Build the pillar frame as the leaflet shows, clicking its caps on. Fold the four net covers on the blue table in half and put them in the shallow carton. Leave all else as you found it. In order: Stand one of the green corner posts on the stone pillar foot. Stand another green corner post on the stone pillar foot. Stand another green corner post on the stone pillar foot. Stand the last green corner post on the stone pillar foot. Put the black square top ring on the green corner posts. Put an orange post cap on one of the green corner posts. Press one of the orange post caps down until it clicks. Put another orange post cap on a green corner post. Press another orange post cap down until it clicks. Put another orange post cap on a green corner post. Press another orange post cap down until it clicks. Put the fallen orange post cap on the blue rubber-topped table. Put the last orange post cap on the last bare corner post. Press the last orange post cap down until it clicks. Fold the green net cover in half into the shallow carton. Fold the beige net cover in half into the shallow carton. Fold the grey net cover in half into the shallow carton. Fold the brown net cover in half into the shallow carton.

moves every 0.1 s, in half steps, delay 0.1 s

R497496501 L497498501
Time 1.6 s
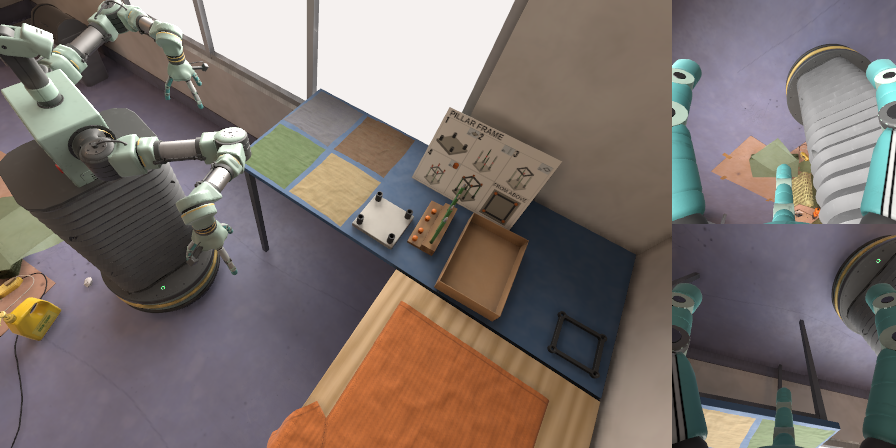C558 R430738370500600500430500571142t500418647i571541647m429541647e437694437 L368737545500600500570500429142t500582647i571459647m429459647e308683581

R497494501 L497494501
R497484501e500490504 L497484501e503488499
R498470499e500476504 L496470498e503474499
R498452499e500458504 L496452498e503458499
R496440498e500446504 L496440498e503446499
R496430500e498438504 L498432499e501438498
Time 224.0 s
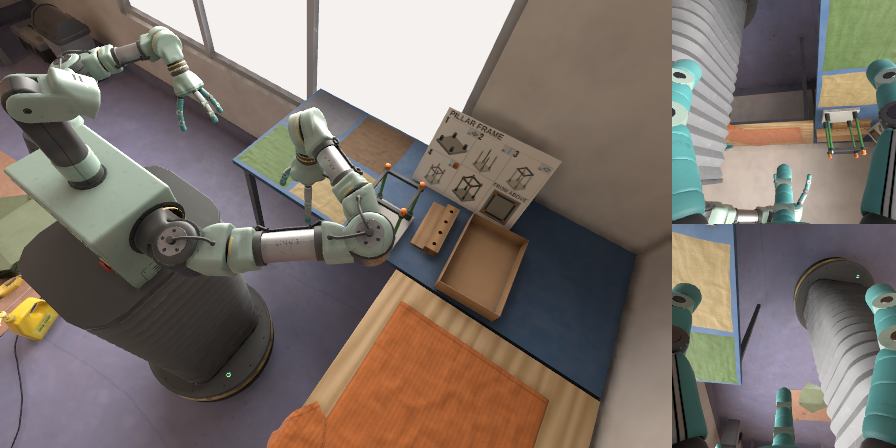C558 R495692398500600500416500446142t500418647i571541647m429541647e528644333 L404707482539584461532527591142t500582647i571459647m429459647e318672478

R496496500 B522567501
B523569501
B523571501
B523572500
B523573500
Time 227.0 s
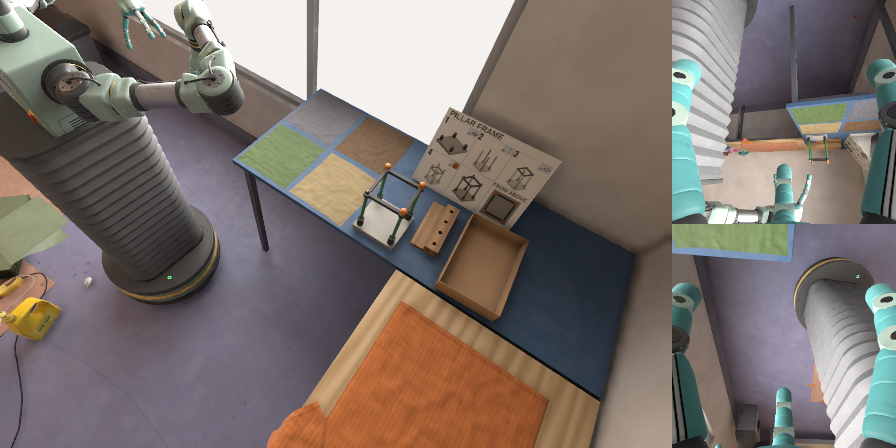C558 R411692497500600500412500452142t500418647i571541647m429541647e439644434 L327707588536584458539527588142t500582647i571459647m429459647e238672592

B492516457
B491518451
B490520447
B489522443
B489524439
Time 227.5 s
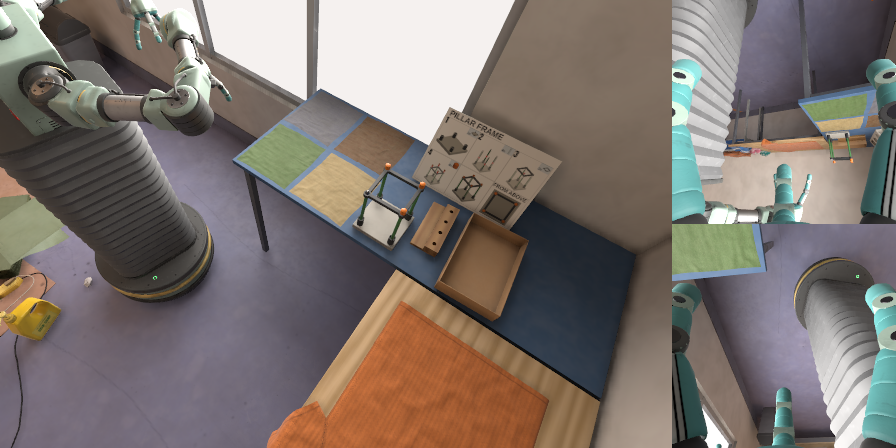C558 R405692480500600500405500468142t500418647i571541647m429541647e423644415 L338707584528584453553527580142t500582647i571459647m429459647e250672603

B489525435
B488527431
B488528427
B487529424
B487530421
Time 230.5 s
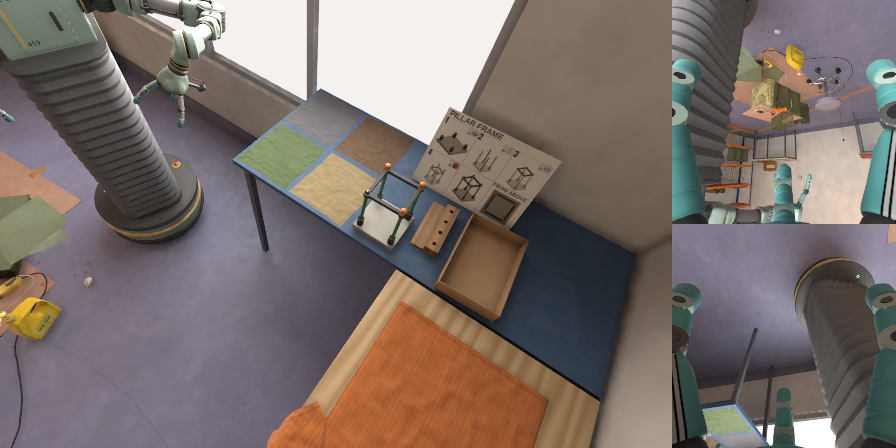C558 R255692437500600500483500599142t500418647i571541647m429541647e187644429 L368707488449584479571527435142t500582647i571459647m429459647e400672571

B491518452
B492516457
B493515462
B494513467
B495511472
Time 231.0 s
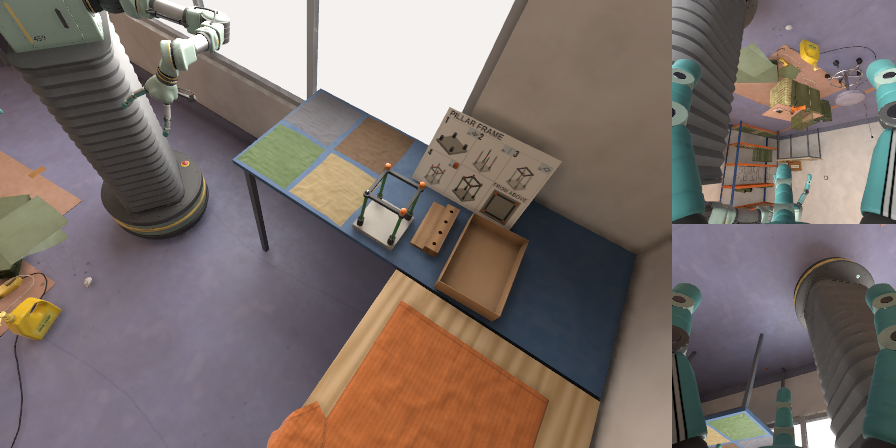C558 R242692448500600500499500600142t500418647i571541647m429541647e173644452 L362707480447584488560527425142t500582647i571459647m429459647e406672556

B496508477
B497506483
B498504488
B499503494
hold
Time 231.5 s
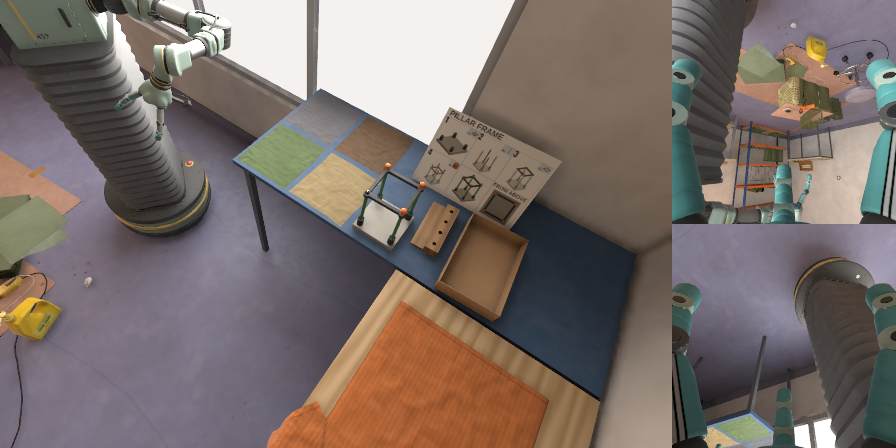C558 R237692452500600500505500600142t500418647i571541647m429541647e168644462 L359707476446584491555527421142t500582647i571459647m429459647e409672548

hold
hold
hold
L504536514499498493500t500496500i496502500m504502500
L510576524498494487500t500488500i489506500m511506500
L517610532498492483500t500488500i490506500m510506500
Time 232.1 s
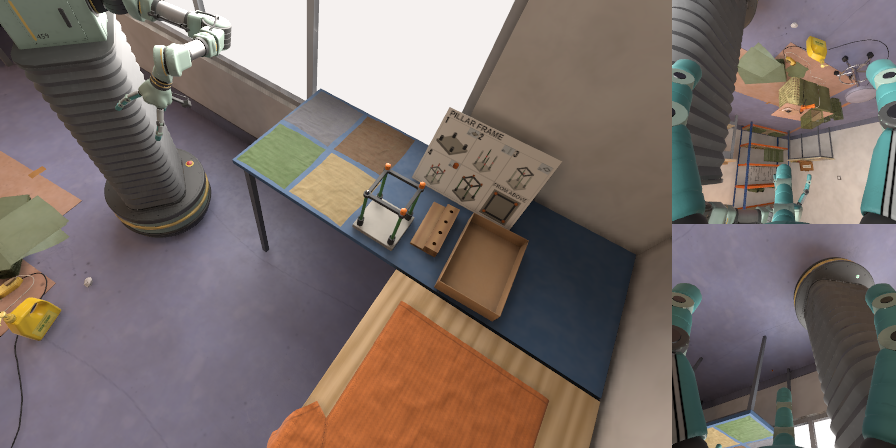C558 R237692452500600500505500600142t500418647i571541647m429541647e168644463 L359708476446584491555527421142t500581647i570460647m430459647e409672549

L520620535498490483500t500490500i491506500m509506500
L520620535497490480500t500494500i491506500m509506500
L520620535497490480500t500495500i490505500m510506500
L518620534497492480500t500495500i490505500m510505500
L518620534499492481500t500494500i490505500m510505500
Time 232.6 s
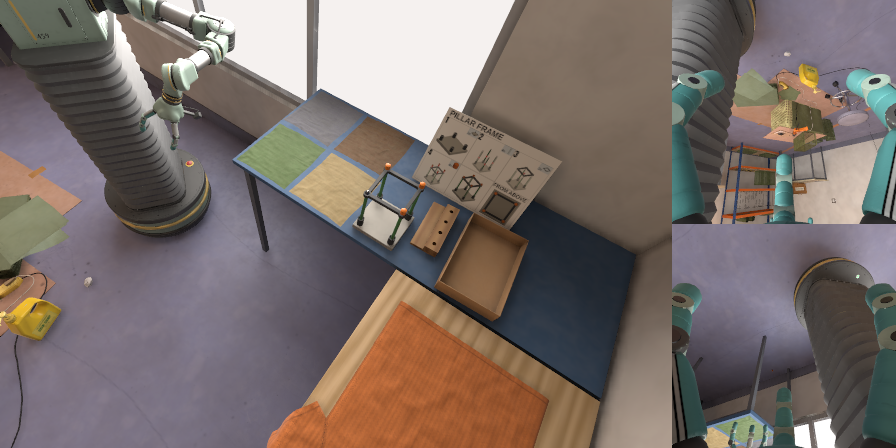C558 R237692452500600500505500600142t500418647i571541647m429541647e168644463 L363732483458590487563518424111t500566647i554469647m446469647e410679558

L518620534497492480500t500493500i490506500m510505500
L520622535497490480500t500492500i490506500m510506500
L520622535497490480500t500491500i490506500m510506500
L520622535497490480500t500491500i490506500m510506500
L518620534497490480500t500491500i489506500m511506500
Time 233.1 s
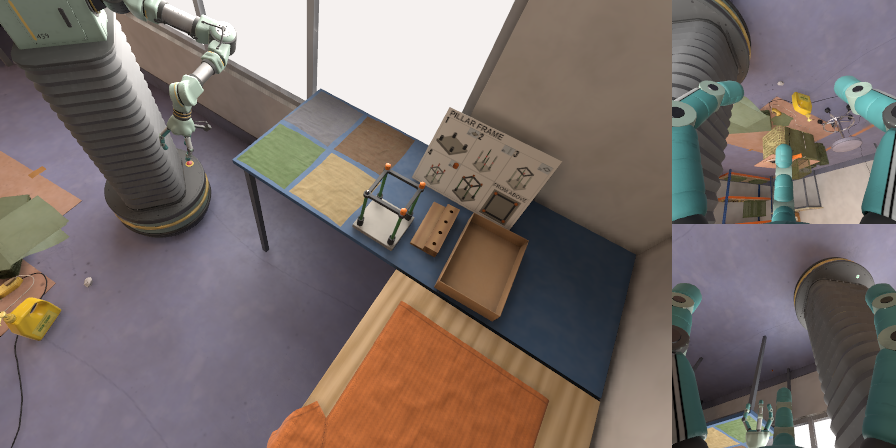C558 R237692452500600500505500600142t500418647i571541647m429541647e168644463 L368757489471594483569508428081t500555647i539477647m460477647e408687564

L518616534497492480500t500491500i489506500m511506500
L514598533500494484500t500488500i489507500m511506500
L511582531500496487500t500488500i490506500m510506500
L512578533501496489500t500487500i495503500m505503500
L515590540502496488500t500487499i496502499m504503499
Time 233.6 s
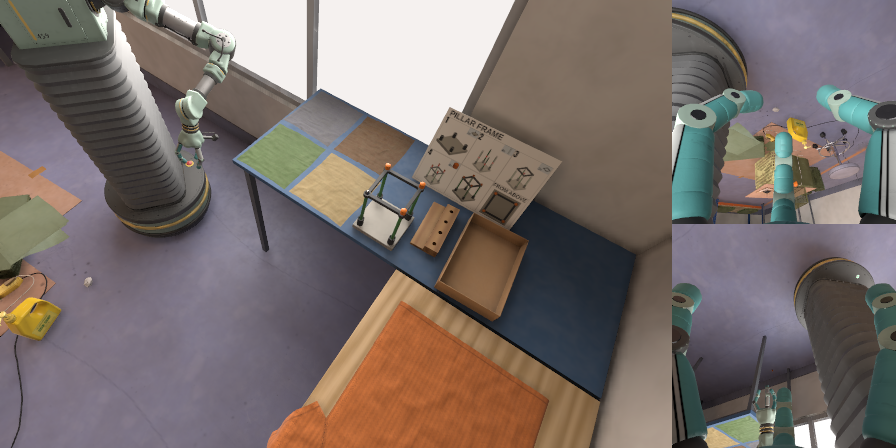C558 R237692452500600500505500600142t500418647i571541647m429541647e168644463 L372780496484597481573499432047t500539647i524486647m476486647e405696568

L516600547503498486500t500495499i497502499m503502499
L517606550504498484500t500489496i483510492m517510492e476544503
L517608550504498484500t500497500i499501500m501500500e474546502
L518608548504496484500t500497501
L518608551504496484500i506497503m494497503
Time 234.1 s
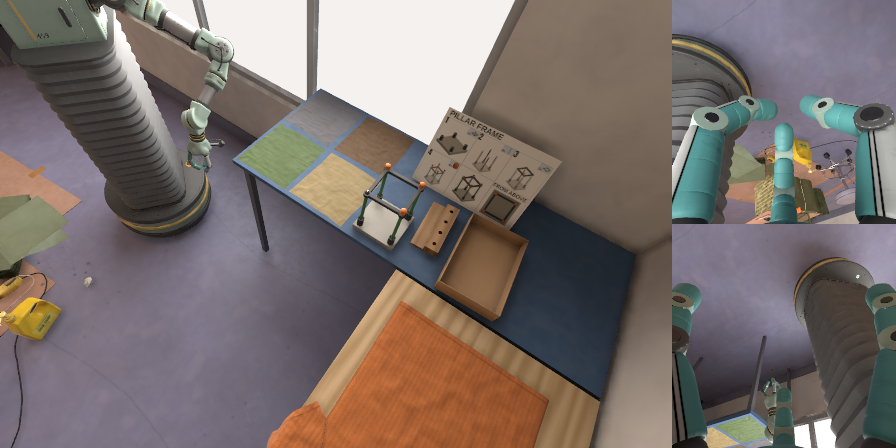C558 R237692452500600500505500600142t500418647i571541647m429541647e168644463 L376800504494598483574493433019t500523645i512493643m488493643e401704569

L517608550504496484500t500488495i486508492m514508492
L517608550504498484500t500499500i502499500m498499500
L517608550504498484500i504497502m496497502
L518608551504498484500
L518604548503496486500
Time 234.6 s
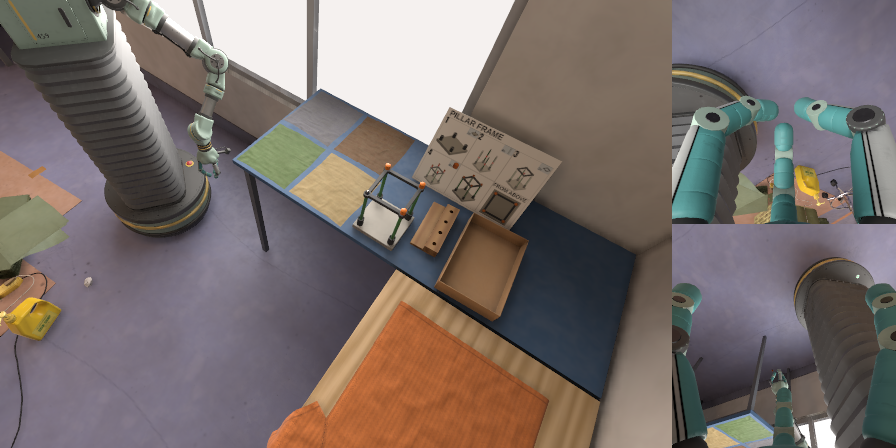C558 R237692452500600500505500600142t500418647i571541647m429541647e168644463 L380823514504599486575487435022t500521645i515491645m485491645e393716570

L514590542504496488500
L512570533503498490500m499500500
L507542522i501500500
L503518511500500496500
hold
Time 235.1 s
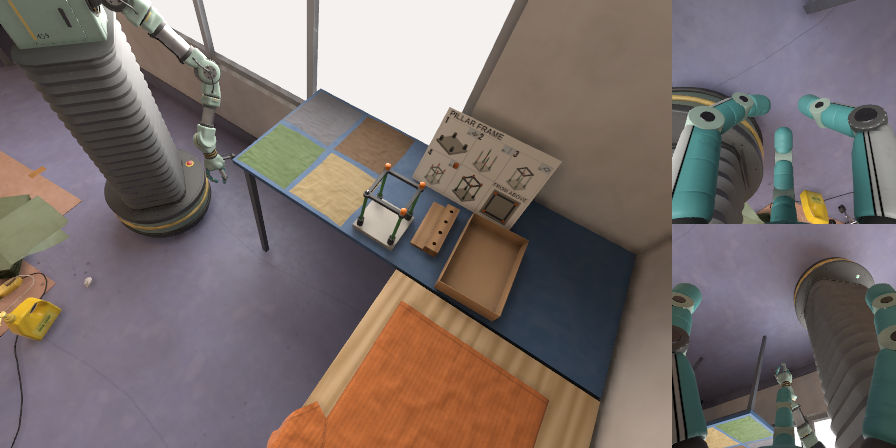C558 R237692452500600500505500600142t500418647i571541647m429541647e168644463 L383841522512599489575483436030t500523646i519489647m480488647e383726570

hold
hold
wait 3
L501498498
hold
hold
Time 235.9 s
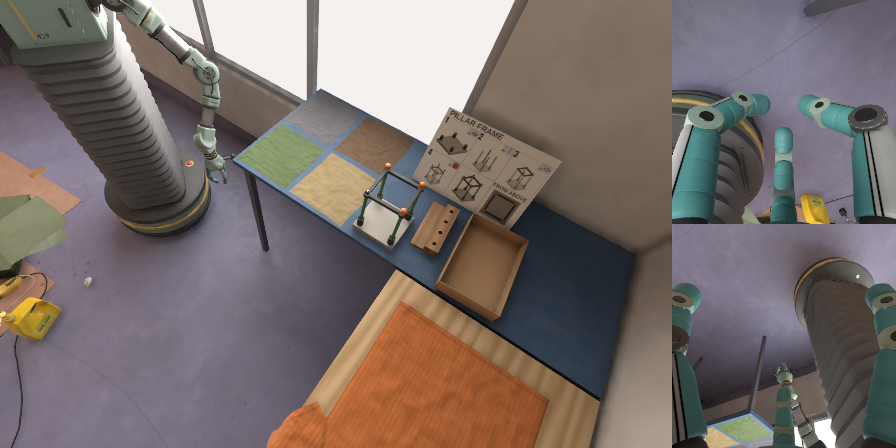C558 R237692452500600500505500600142t500418647i571541647m429541647e168644463 L383842522513598489575482436030t500523646i520489647m480488647e382727570

hold
L499496502 B500501500
B496506500
B489517500
B481530499
B475542499
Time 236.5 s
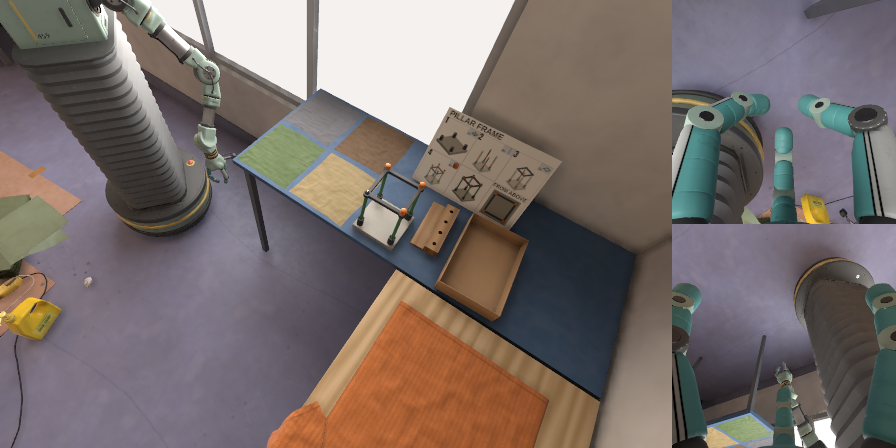C558 R238693453501600500505500600142t500418647i571541647m429541647e170644465 L385842524514598489575482436030t500523646i520489647m480488647e384727572

B470549499
B467554499
B466554499
B468551499
B472545500
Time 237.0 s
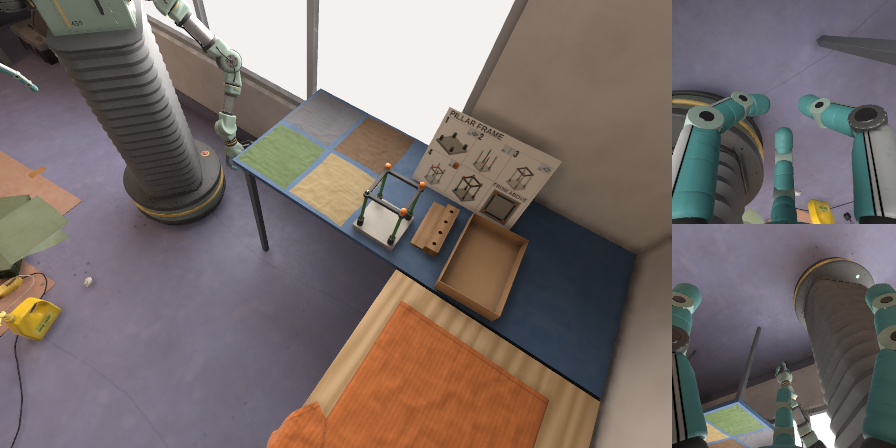C558 R258692478500600499506501600142t500418647i571541647m429541647e188644488 L404842547513598488574482436030t500523646i520489647m480488647e403727594

B478536500
B485525500
B493512499
hold
hold
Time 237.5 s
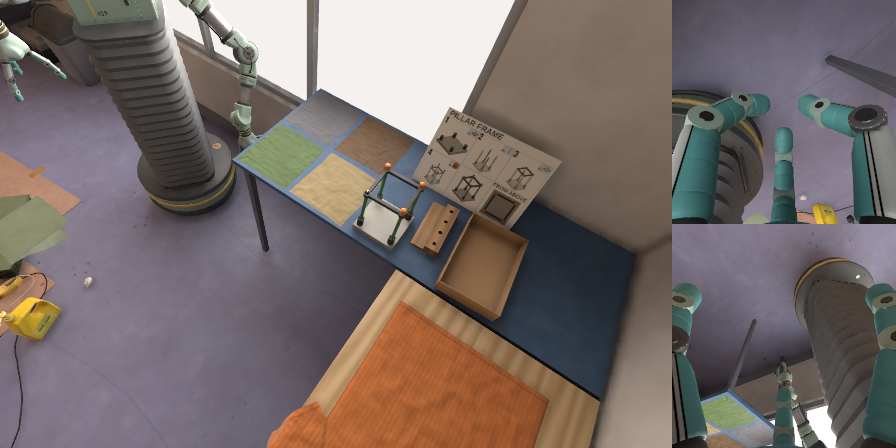C558 R270692493500600499506501600142t500418647i571541647m429541647e200644503 L416842562513598488574483435030t500523646i520489647m480488647e415727609

hold
hold
hold
hold
hold
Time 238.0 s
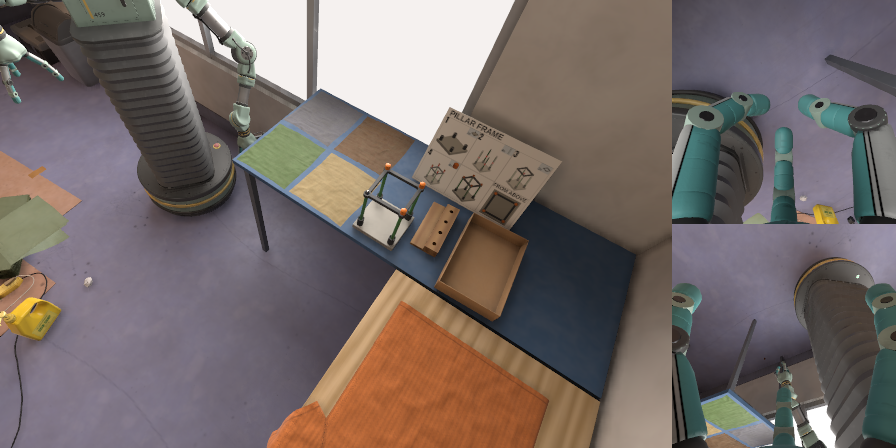C558 R269692492500600500506500600142t500418647i571541647m429541647e200644503 L415842561513598489574482435030t500523646i520489647m480488647e415727609

hold
hold
hold
hold
hold
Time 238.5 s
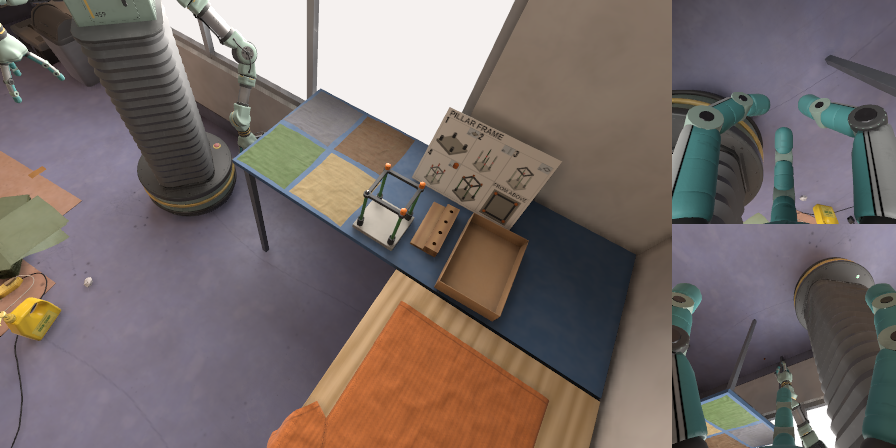C558 R269692492500600500506500600142t500418647i571541647m429541647e200644503 L415842561513598489574482435030t500523646i520489647m480488647e415727609

L502506508
L504516514
L508532520501500498500
L511544526
L513552532503500499500
